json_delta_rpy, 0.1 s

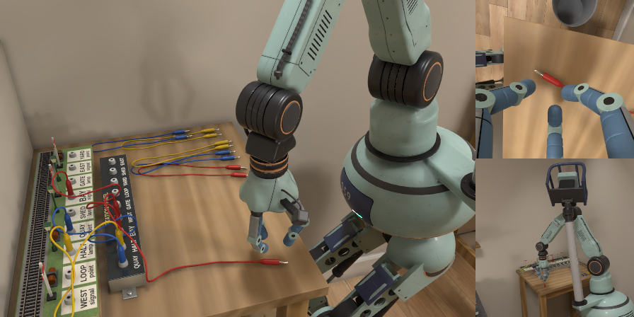R 339 212 64, -3 2 -100, 95 -32 -4, 29, tips 0 -34 147, 15 9 146, -15 9 146. Base. Camera 557 744 612, -24 -80 -55, -96 29 0

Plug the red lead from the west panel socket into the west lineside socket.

{}
